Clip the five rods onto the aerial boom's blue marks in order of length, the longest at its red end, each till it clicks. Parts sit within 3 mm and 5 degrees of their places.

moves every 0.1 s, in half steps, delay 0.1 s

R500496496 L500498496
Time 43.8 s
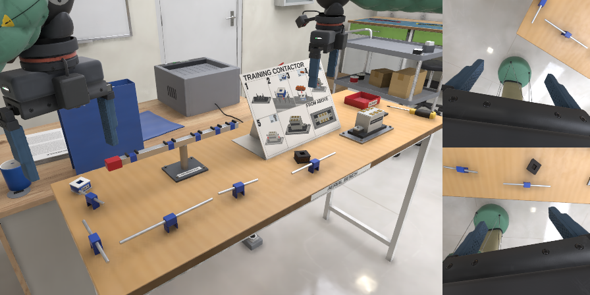C527 R561556458500600499561500580110e684509429 L444549347500600500560500580110e403549241

B502500500
B508500500
R500498498 B517500500
B525500500
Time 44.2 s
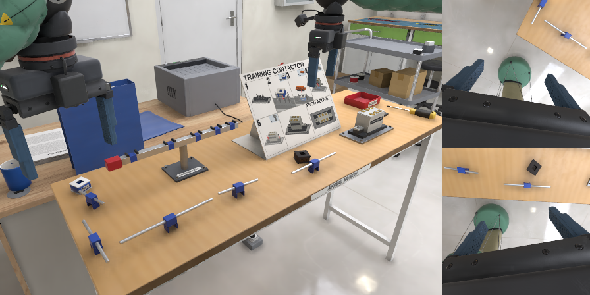C527 R559555459500600499561500579110e682509430 L443549347500600500560500580110e402549242

B531500500
B535500500
B537500500
B537500500
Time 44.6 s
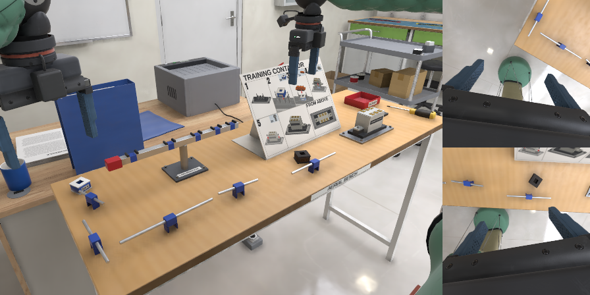C527 R548556468500600499561500579110e673509437 L431550356500600500560500580110e393550249

B533500500
B529500500
B522500500
B514500500
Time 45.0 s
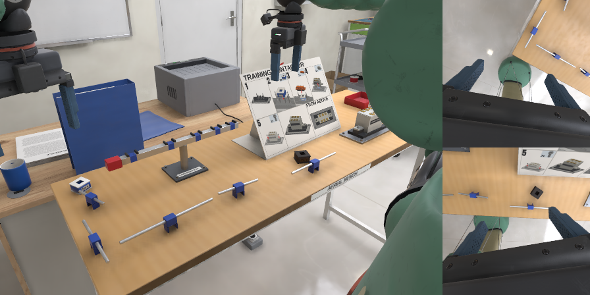C527 R538556475500600499561500579110e663509445 L421549364500600500560500580110e382549257

hold
hold
hold
hold
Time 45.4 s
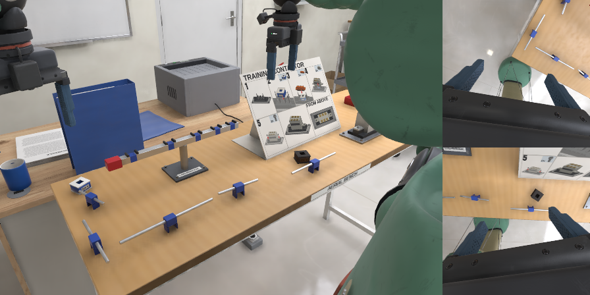C527 R537555476500600499561500579110e660509447 L420549364500600500560500580110e379549259

hold
hold
hold
hold
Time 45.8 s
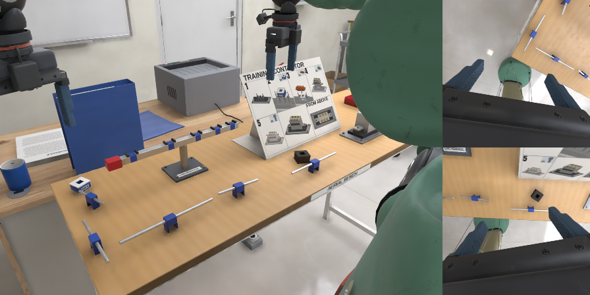C527 R536556477500600499561500579110e659509447 L419550365500600500560500580110e379549259

R513514493500494500460 L514512505500496500460e502490504
R521534492500484500460 L523530516500490500460e504474500
R529550490500472500460 L534544527500478500460e508458503
R531552491500464500460 L537550531502468500460e512448505
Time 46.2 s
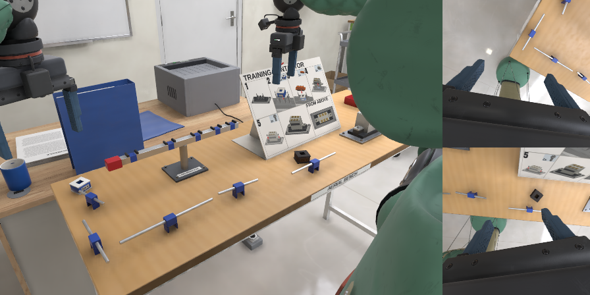C527 R540562476500600499552501585069e664517449 L424555368500600499554501584087e380544259

R533554489500460500461 L539556531502462500460e513450511
R533552487500460500500 L539556531502460500472e508474527
R533552487502460500500 L541556532502460500500e503498540
R531552489502460498500 L539556533502462500500e500510548
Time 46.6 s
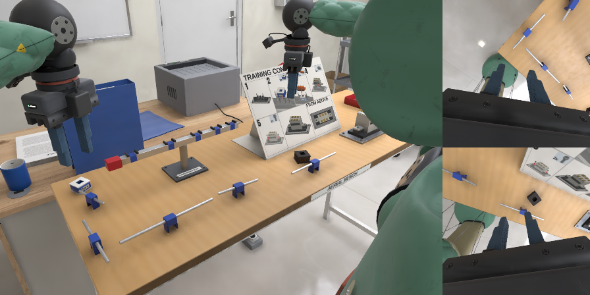C527 R546572474500600499530501596030e668531452 L431565375500600499533501595041e382537261

R533554489502458498500 L539558531500462500500e502512552
R533552489500458498500 L541556532500462498500e502512552
R533552487500460500500 L541556532502462498500
R533554489500460500500 L541556534502460500500
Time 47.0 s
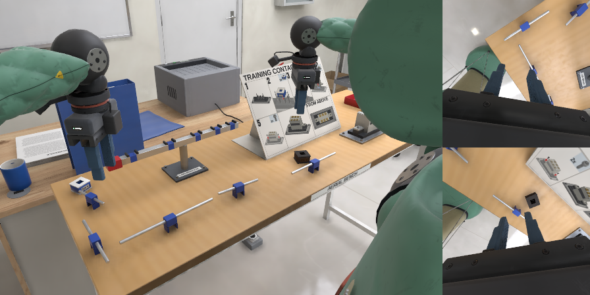C527 R552584473500600500500500600030e675536448 L439578382500600499506501600041e382538269

R533554489500458500500 L541556534500460500500
R533552491500460500500 L541554534500462500500
R531552489502460500500 L541556532502462500500
R531552489502460500500 L541556532502462500500
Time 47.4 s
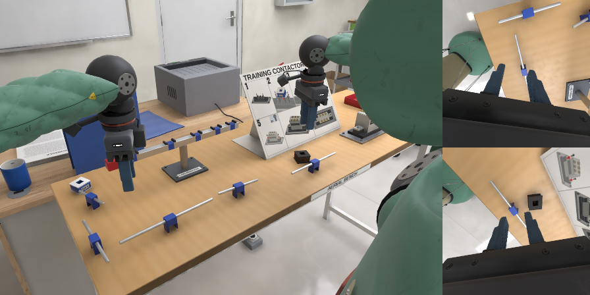C527 R559596471500600500472501596030e680533441 L447590389500600499478501598041e383540280

R531552489500458500500 L539556531502462500500e511512557
R531552489500460500500 L539556533500460500500
R529548490500470500500 L541556534500460500500
R525538490502480500500 L539554531502464500500
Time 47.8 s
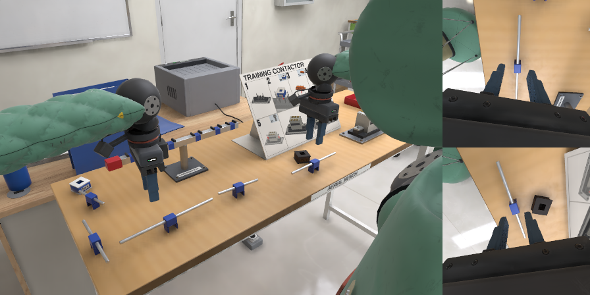C527 R565607469500600500446500584030e684530436 L455602397500600499452501587041e385543291

R515520493 L534548527502474500500
R504504494 L527534518502486500500
R500498496500500500500 L515518509
hold
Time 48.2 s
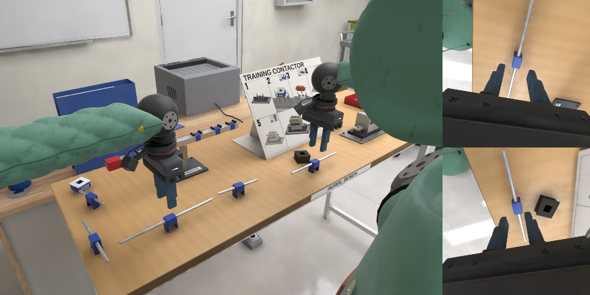C527 R567612469500600500441500581030e686528433 L462611402500600500438500578041e387546300

hold
hold
hold
R500496498
R500494498 L498496496
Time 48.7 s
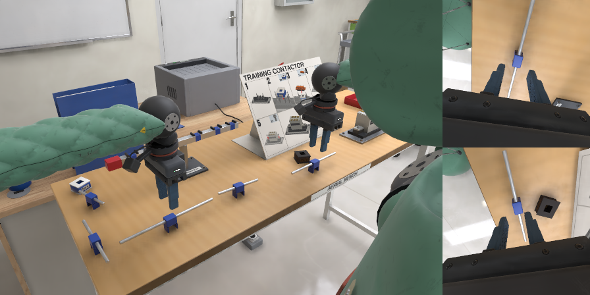C527 R567612469500600500441500581030e686528433 L462612402500600500438500579041e387547301

R500492496 L498494496
R500494496
hold
hold
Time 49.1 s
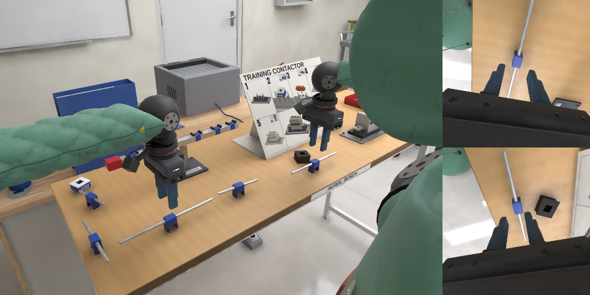C527 R567611469500600500441500581030e686528433 L462611402500600500438500579041e387547301

L500518500
L500538500
L500554500
L500558500500498500500
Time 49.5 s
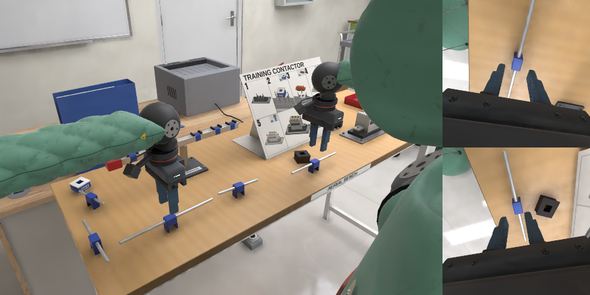C527 R567611469500600500441500581030e686528433 L462617403500600500438500579041e387549301

L500550498e503528516
L500534498
L500512498
L500504496
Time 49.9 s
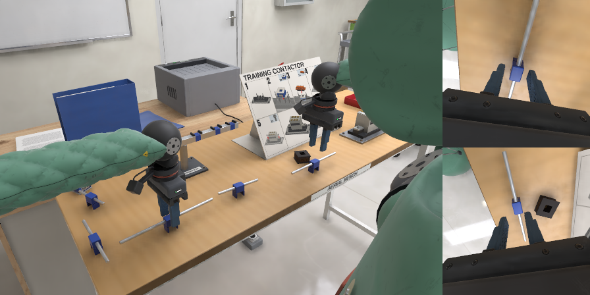C527 R567611469500600500441500581030e686528433 L462626403500600500437500578041e387554303

hold
hold
L500498498500500500460
hold
hold
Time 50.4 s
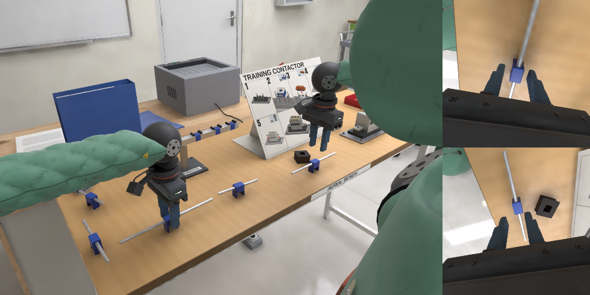C527 R567611469500600500441500581030e686528433 L462626403500600500437500578034e387555303

hold
hold
hold
L500492498
L500474498
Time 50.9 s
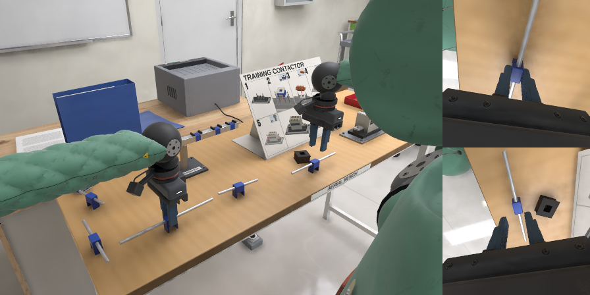C527 R567611469500600500441500581030e686528433 L462626403500600500437500578019e387555303

L500454500500502500500
L496436506500512500500
L491432511500524500500
L487438517500534500500
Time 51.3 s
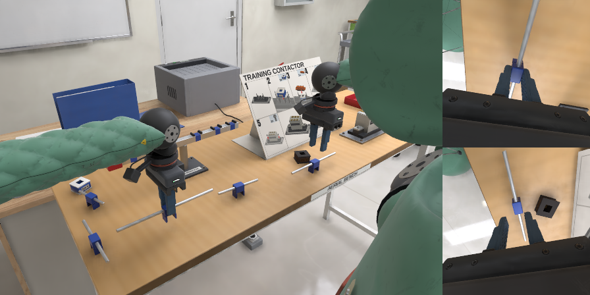C527 R567611469500600500441500581030e686528433 L461617404500600500442500581019e387551302

L482446521500538500500
L480450524500540500500
L480454526500540500500e509488517
L480456526500540500500e510488519
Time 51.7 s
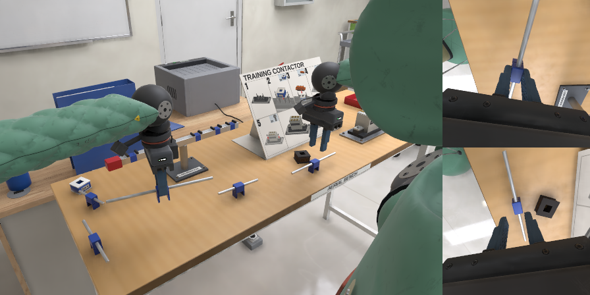C527 R567611469500600500441500581030e686528433 L457606409500600500466500594019e388547303

L480456528500540500500
L478458528500540500500
L475458532502540500500
L473462532502542500500
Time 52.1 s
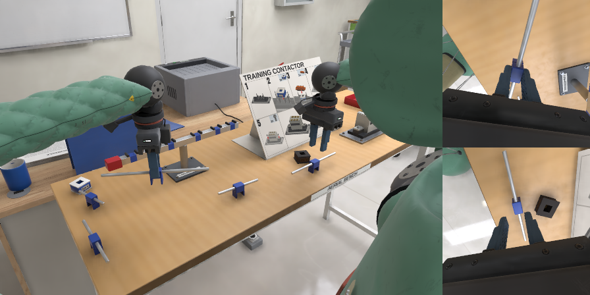C527 R567611469500600500441500581030e686529433 L453598415500600499494501600019e390545305

L475466534500540500500
L473470536500540500500
L471472538500540500500
L471476538502540500500
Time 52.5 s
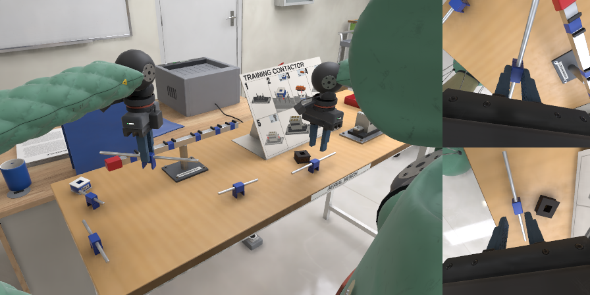C527 R567611469500600500441500581030e686529433 L447592423501600499523500597019e391544309

L471478540502540502500
L468482541502542502500
L468486541500542500500e517502536
L468490541500540500500
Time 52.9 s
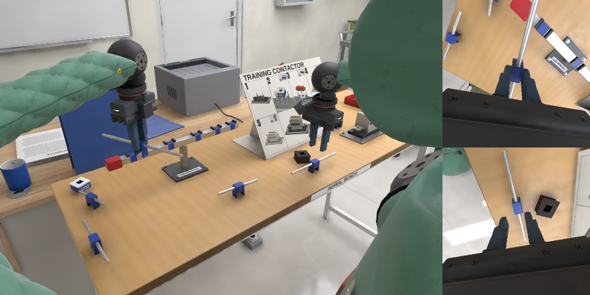C527 R567611469500600500441500581030e686528433 L441588432500600500550500587019e393545314

L468492541500538500500
L466496541502540500500
L468498541502538500500
L471498540502530502500
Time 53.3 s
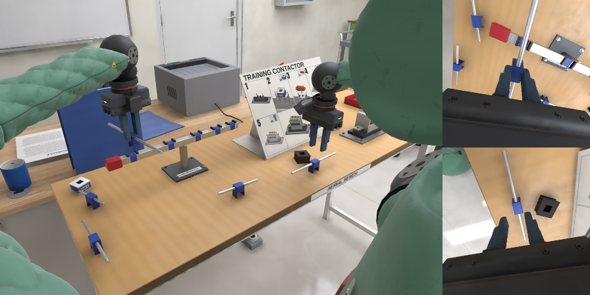C527 R567611469500600500441500581030e686528433 L434588441501600500572500569019e396546320

L473496534500520502500
L484496521
L494496505502504500500
hold
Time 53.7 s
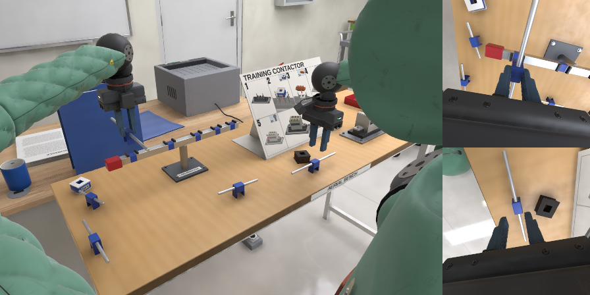C527 R567611469500600500441500581030e686528433 L430588447500600499580500560019e399547325

hold
R498514498 L502514498
R498536502 L502534500
R498556502 L502544502
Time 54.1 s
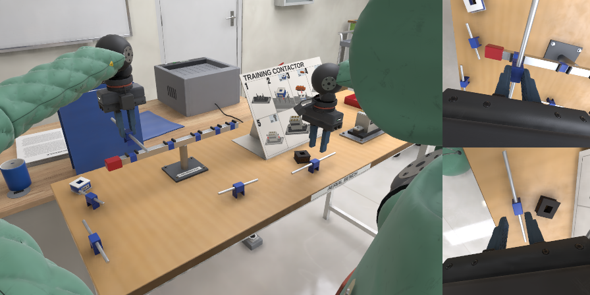C527 R567613469500600500441500581030e686528433 L430590447500600500581500559019e399547325

R498560500 L500540500
R498548498500500500500 L500530496
R500530496 L501522494
R502512496 L500516496
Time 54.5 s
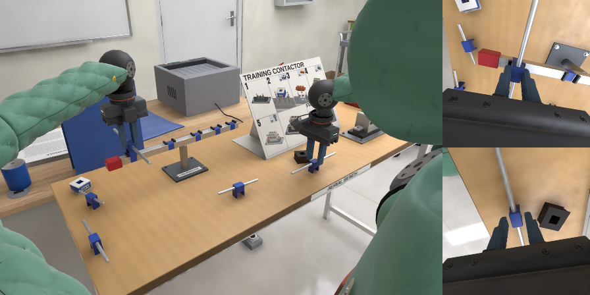C527 R566625469500600500441500581030e683531437 L429598448500600500581500559019e398552325

L500518496
R500498498 L500518498
L500516498
L500502498
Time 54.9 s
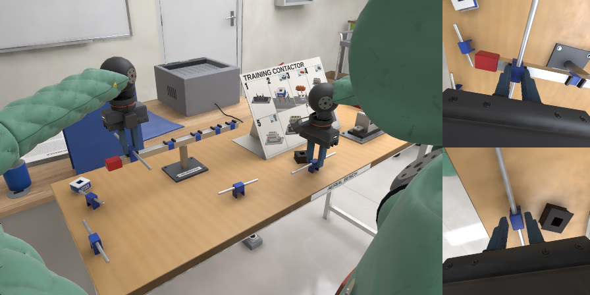C527 R567626469500600500441500581030e683531438 L430602448500600500581500559019e397554325

L500494496
R500496498
hold
hold
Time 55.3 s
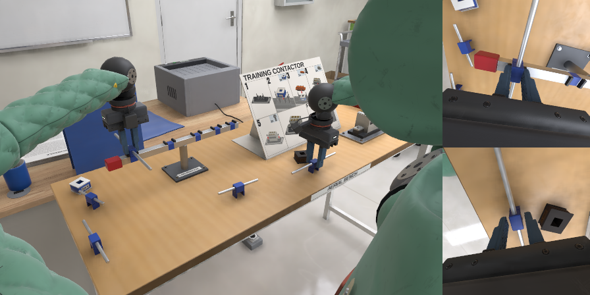C527 R567626469500600500441500581030e683531438 L430602448500600500581500559019e397554325

hold
R500496496500500500470 L500494496500500500521
hold
hold
hold
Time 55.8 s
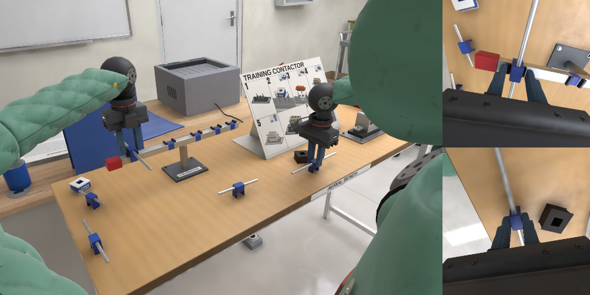C527 R567626469500600500441500581019e683531438 L430601448500600500581500559040e397554325

R500494500 L500494498
R500476498 L500478496
R498454498 L499462488
R486428497500506500500 L496456457
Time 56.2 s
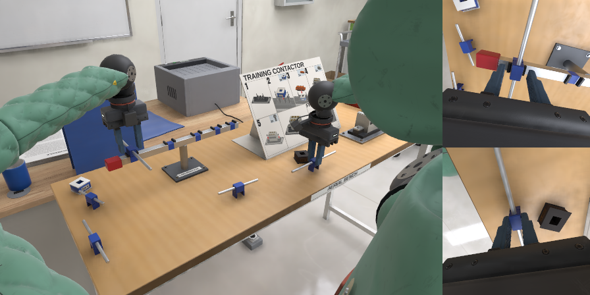C527 R566623469500600500441500581019e683531437 L429599448500600500581500559040e398554325

R468414495500516500500 L492462427
R448412494500526500500 L488474405
R434420494500534500500e460566569 L485488394500498500500e463496421
R428432498500538500500 L485502392
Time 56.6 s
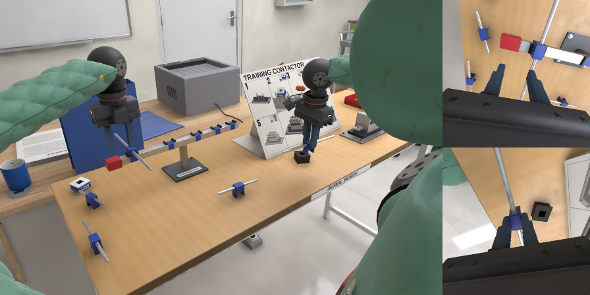C527 R559607468500600500452500588019e682533440 L428593433500600501580500559040e392550314

R426438498500538500500 L487510396498498500500
R436450497500532500500 L491518415
R448462498500526500500 L494520433
R454470496500522500500 L497522444
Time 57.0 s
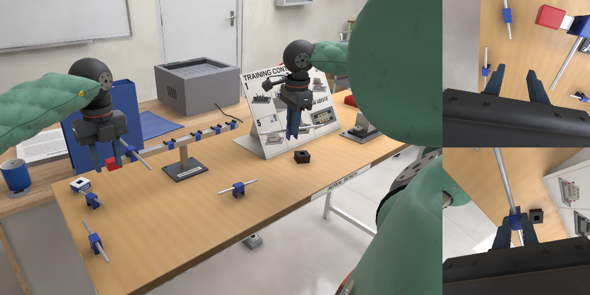C527 R544595468500600500476500597019e669554458 L425596413500600500580500560040e384552294

R454472496500522500500 L495522443500498500500
R450476496500522500500e394650571 L493526443
R446478495500522500500e390626561 L493528443500498498500
R444478495500522500500e393594551 L495528445
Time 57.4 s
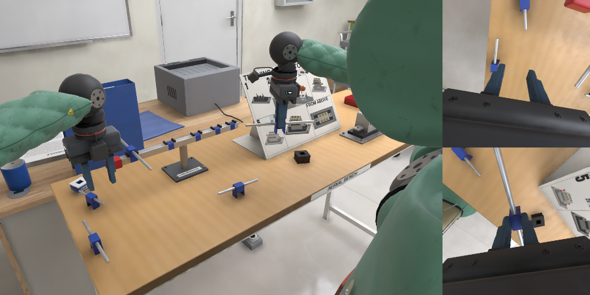C527 R536591468500600500489500599019e657575468 L424601403499600500579500561040e382555285

R442482493500522500500e404558542 L495526445
R446488493502522500500e425522532 L494526451
R448488496502522500500e433504528 L494524453500498500500
R444490495500522500500e429502528 L496526455
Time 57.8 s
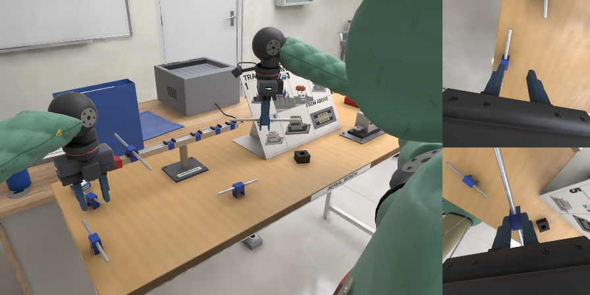C527 R524588468500600500505500600019e639586476 L422607393500600500579500561040e379558275

R426492496500528500500e415502531 L496524457e496514472
R408496494500534500500e401500532 L497518466
R402498494500538502500e399488528 L498508480
R400498493500540502500e405476526
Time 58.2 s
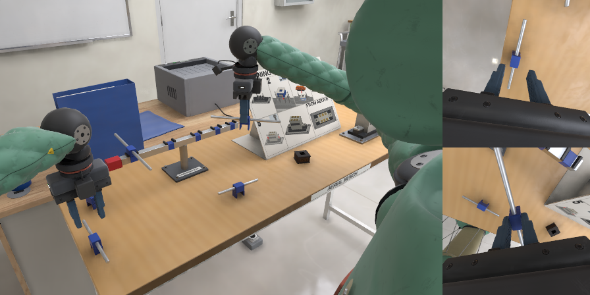C527 R508587467501600500526500596019e623585482 L421612386500600500578500562040e378560267

R402496496500540502500e412460521
R400494493500538502500e412450519
R402492492502538502500e418436515
R402500494502540502500e415446511 Le501514510
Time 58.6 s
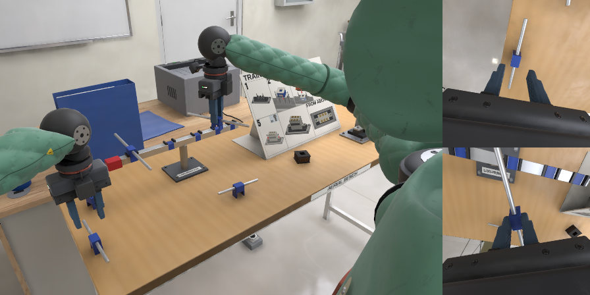C527 R488588466501600499551500586019e606577486 L421612386500600500578500562040e378559267

R400492495500540502500e405460508
R404498494500536502500e407468504 Le499504506
R404500494500534502500e406470500
R410498494502530502500e410480496 L500502496
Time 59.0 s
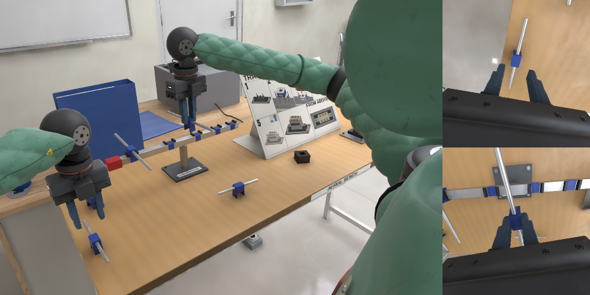C527 R467588466501600500573500569019e589567488 L421612385500600500578500562040e378559267

R428492496502520502500
R452496496
R476496498500502502500
hold
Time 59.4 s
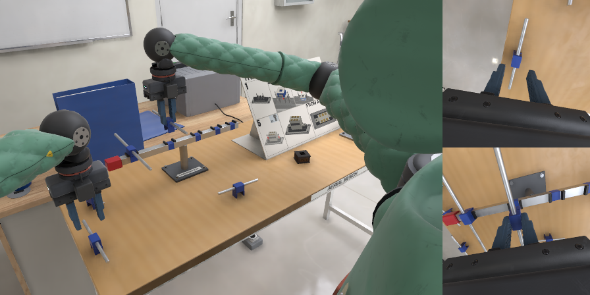C527 R454587465500600500581500559019e575563487 L421612385500600500578500562040e378561267

R502496496500500500500
R502496496
R500502496 L500502498
R500518498 L498518498
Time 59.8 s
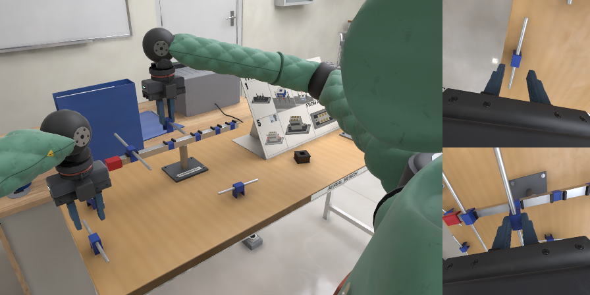C527 R454587465500600500581500559019e574564487 L421612385500600500578500562040e378561267

R502534498 L500536498
R502542498 L500552498
R502538498 L500554498
R500528496 L500546496
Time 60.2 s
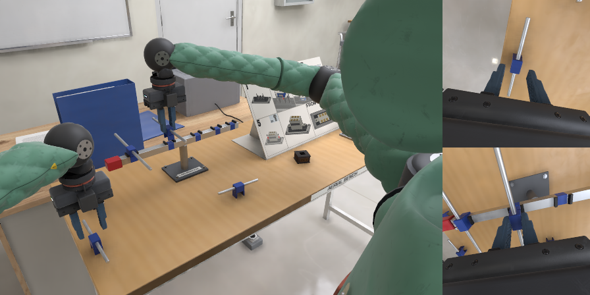C527 R454595466500600500581500559019e575567487 L421620386500600500578500562040e378564267

R500522496 L500528496
R500518496 L500510498
R502518496
R502516496
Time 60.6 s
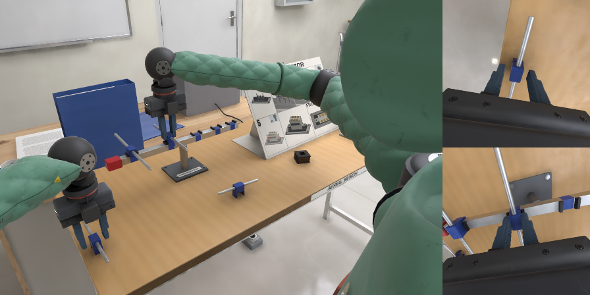C527 R454600466500600500581500559019e576569487 L421626386500600500578500562040e378568267

R500512496
R500500496
R502494496
R502494496500500500500
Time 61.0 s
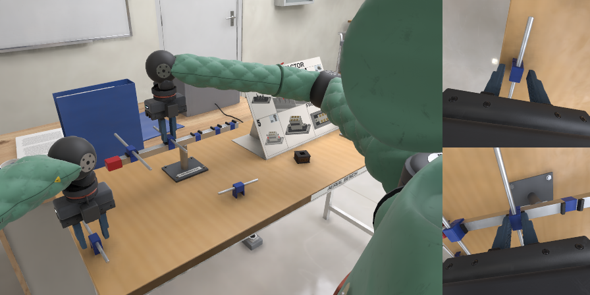C527 R454602466500600500581500559019e576570487 L421626386500600500578500562040e378568267

hold
L502496496
hold
hold
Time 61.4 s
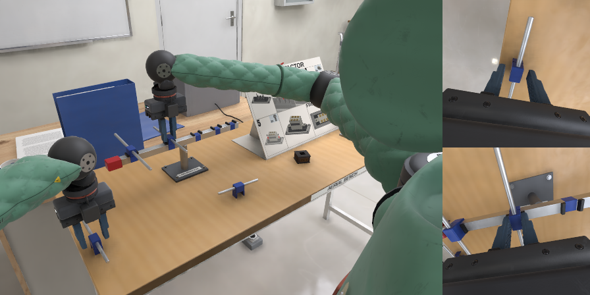C527 R454602466500600500581501559019e576570487 L421626386500600500578500562040e378568267

R500496496500500500500
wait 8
R500496498500500500521 L500498498500500500460
hold
hold
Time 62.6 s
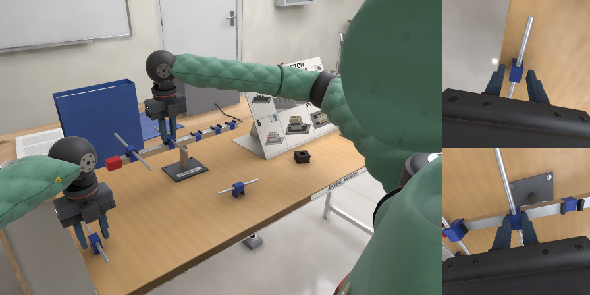C527 R454602466500600499581501559019e576570487 L421626386500600500578500562027e378568267

hold
R500498496
hold
R502488496 L500488496
R506466495 L500470496
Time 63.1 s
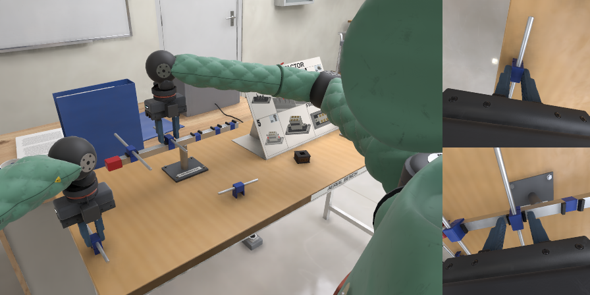C527 R454602466500600499581501559040e576570487 L421626386500600500578500562019e378568267

R521452486502500500500 L504446502
R553452466 L513420517
R582462451 L521408536
R597468444e566496502 L534408553
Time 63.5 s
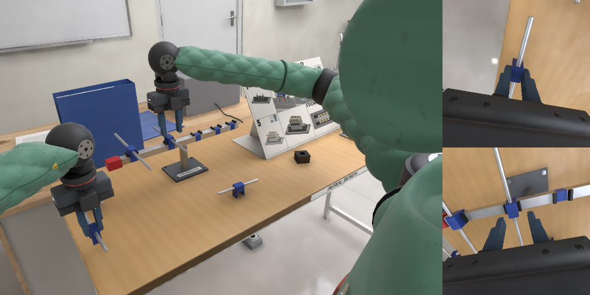C527 R461594461500600501581500559040e583568488 L423614388500600500578500562019e378562272

R601474442e566490498 L539416566
R601476440 L542422574500502500500e524458594
R600478438 L542434576
R600472436 L545434582
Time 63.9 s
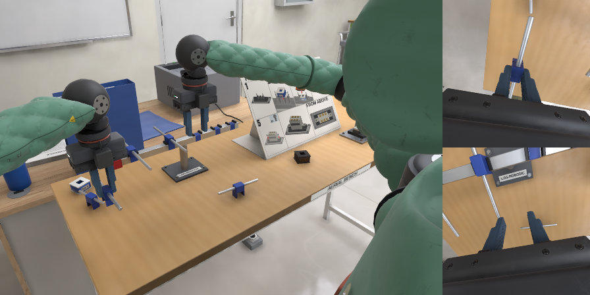C527 R479590452499600501581500559040e596566487 L429600400500600499579500562019e381555284

R602474436 L551450587
R604474439 L554460593
R601474440 L554472595502502500500
R597474440 L554484595e551492609
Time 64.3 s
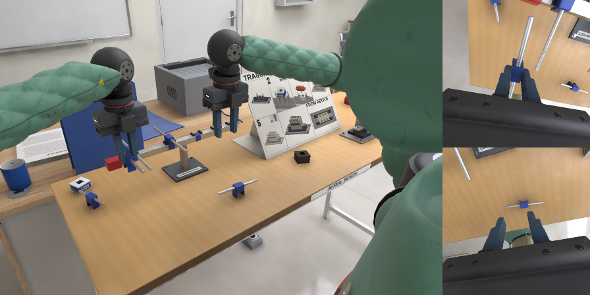C527 R502584438499600501580500559040e615564484 L441589421500600499579500561019e391547309

R589476443 L556492597e555496607
R570482456 L556498599e561498608
R547486470 L556498599502502502500
L554498597
